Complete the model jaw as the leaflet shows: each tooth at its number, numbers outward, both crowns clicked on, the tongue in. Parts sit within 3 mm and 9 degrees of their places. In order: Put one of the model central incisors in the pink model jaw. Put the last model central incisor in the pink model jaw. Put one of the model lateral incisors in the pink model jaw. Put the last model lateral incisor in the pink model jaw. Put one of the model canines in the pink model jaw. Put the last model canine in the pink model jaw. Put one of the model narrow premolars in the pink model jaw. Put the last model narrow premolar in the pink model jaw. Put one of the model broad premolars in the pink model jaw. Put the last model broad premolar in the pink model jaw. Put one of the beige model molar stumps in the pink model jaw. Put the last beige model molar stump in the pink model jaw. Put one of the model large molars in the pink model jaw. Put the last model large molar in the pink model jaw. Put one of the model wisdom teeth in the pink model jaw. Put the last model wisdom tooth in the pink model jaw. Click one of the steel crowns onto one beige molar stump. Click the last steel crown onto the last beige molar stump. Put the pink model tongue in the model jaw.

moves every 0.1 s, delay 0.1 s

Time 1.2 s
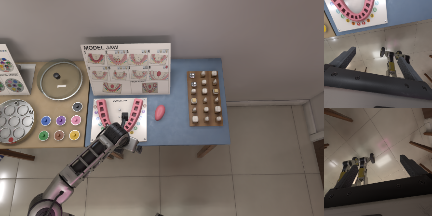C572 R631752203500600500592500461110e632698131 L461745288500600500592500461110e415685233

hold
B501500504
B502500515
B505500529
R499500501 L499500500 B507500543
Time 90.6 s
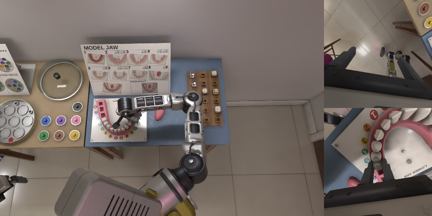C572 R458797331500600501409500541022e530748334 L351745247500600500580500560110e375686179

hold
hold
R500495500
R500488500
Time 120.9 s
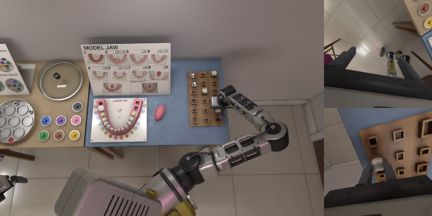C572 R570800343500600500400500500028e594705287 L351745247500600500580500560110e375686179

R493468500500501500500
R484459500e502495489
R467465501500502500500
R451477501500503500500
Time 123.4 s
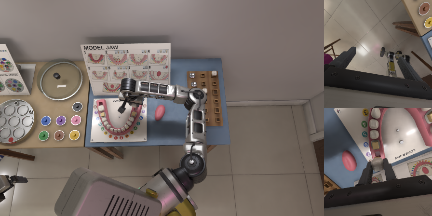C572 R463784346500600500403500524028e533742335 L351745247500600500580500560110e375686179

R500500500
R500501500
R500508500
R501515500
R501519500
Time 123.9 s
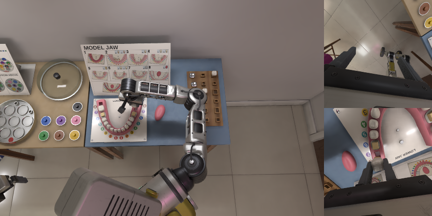C572 R463785346500600500403500524028e534743335 L351745247500600500580500560110e375686179

R500518500
R500516500
R500514500
R500513500
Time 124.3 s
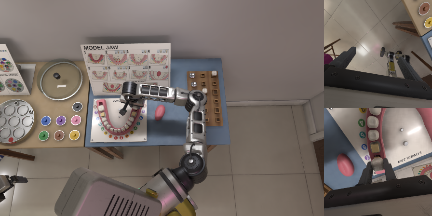C572 R464793346500600500403500524028e534746334 L351745247500600500580500560110e375686179

R500511500
R500507500
hold
hold
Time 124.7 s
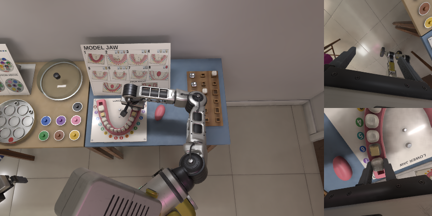C572 R463797346500600500403500524028e534748334 L351745247500600500580500560110e375686179

R500500500500500500510
R500500500500500500508
hold
hold
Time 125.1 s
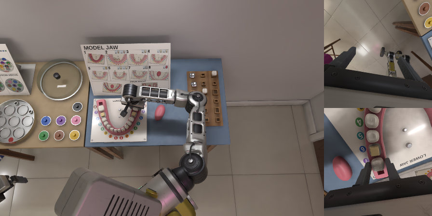C572 R463797346500600500403500524036e534748334 L351745247500600500580500560110e375686179

R500499500
R500491500
R501483501
R506477502
R514477503500499500506
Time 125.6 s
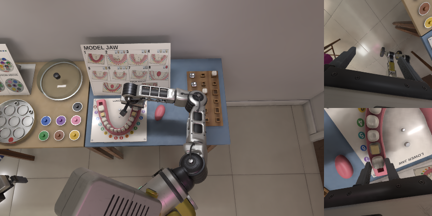C572 R464794346500600500403500524036e535746334 L351745247500600500580500560110e375686179

R530485508500498500500
R546495512500496499500
R557499515500495500500
R562500516500495500500
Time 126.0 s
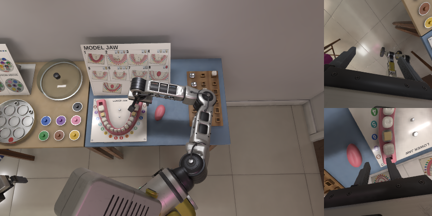C572 R476787349500600500402500521042e546742333 L351745247500600500580500560110e375686179

R563500516500496500500
R563500516499496500500
R563500516499495500500
R563500517500495499500
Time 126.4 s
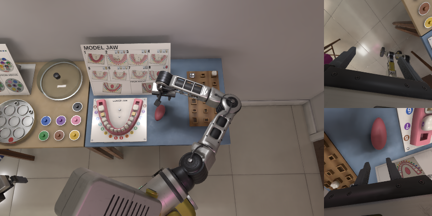C572 R504787356500600500401500514042e568735323 L351745247500600500580500560110e375686179

R563500516500495499500
R563500516500495500500
R562501516500495500500
R560503516500496500500
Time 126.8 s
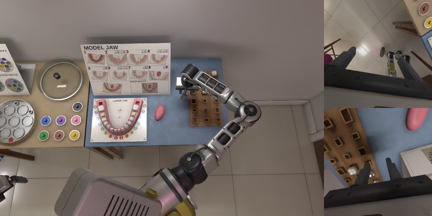C572 R532787363500600500400500507042e582725312 L351745247500600500580500560110e375686179

R549510513500496500500
R536516509501497499500
R519516505
R507512501
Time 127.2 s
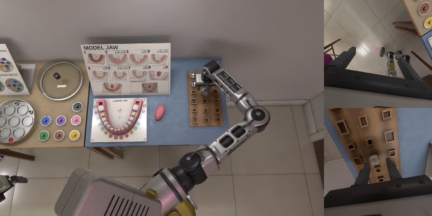C572 R554791369500600500400500501042e586720306 L351745247500600500580500560110e375686179

R500506500
hold
hold
hold
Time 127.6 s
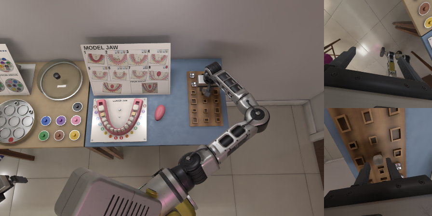C572 R555794369500600500400500501042e586720306 L351745247500600500580500560110e375686179

R500507500
R500513500500499500500
R500514500
R500511500
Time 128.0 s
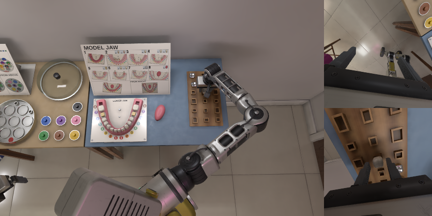C572 R555798369500600500400500500042e586721307 L351745247500600500580500560110e375686179

R500506500
hold
hold
R500500500500500500460
R500500500500500500460
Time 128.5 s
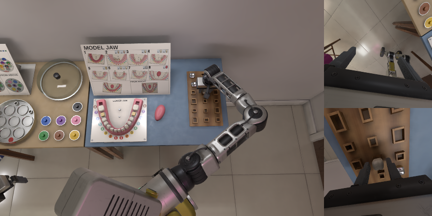C572 R555800369500600500400500500042e585721308 L351745247500600500580500560110e375686179

R500500500500500500467
hold
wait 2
R500492500
R499482500
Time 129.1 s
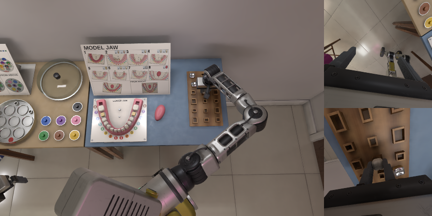C572 R555800369500600500400500500025e585721308 L351745247500600500580500560110e375686179

R493468499
R485459497499501500500
R469465494499503500500
R453477492500503500500
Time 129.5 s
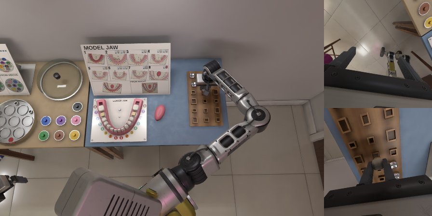C572 R552787368500600500400500501025e586720306 L351745247500600500580500560110e375686179

R443488490500504500500
R439496489500504501500
R438500489500504500500e473521528
R438501490500505500500e468519528
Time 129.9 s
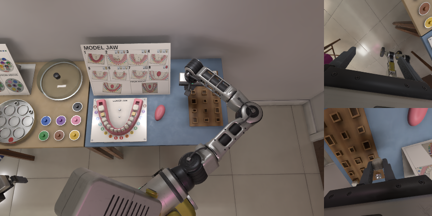C572 R529781364500600500400500506025e580726314 L351745247500600500580500560110e375686179

R438500490500505501500
R438501488499504501500
R438500488500504500500
R438500489500504500500
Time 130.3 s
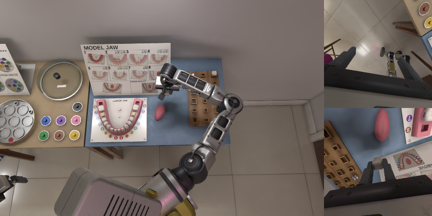C572 R501781360500600500401500513025e564735326 L351745247500600500580500560110e375685179

R439501490500504500500
R442502490500504500500
R453504491500503501500
R467505494500502501500
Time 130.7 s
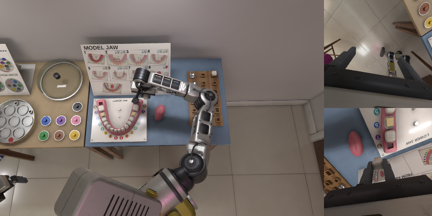C572 R475781355501600500402501519025e542741334 L351745247500600500580500560110e375685179

R483505497
R494504499
hold
hold
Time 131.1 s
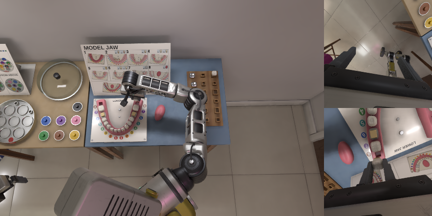C572 R465783354500600500402500521025e533743335 L351745247500600500580500560110e375685179

hold
R500508500
R500516500
R500519500
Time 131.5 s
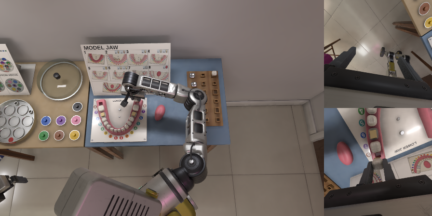C572 R465786354500600500402500521025e534743335 L351745247500600500580500560110e375685179

R500518500
R500517500
R500515500
R500513500
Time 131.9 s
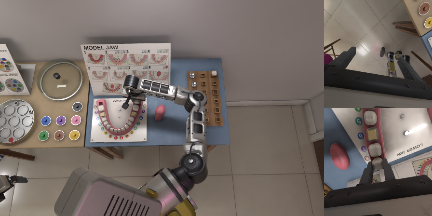C572 R465794354500600500402500521025e534746334 L351745247500600500580500560110e375685179

R500511500
hold
R500502500501500500500
hold
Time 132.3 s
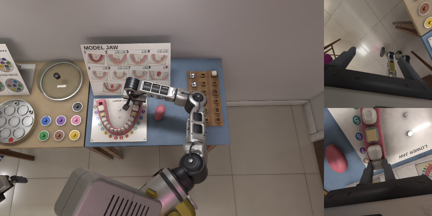C572 R465797354500600500402500521025e534748334 L351745247500600500580500560110e375685179

hold
R500500500500500500510
R500500500500500500508
hold
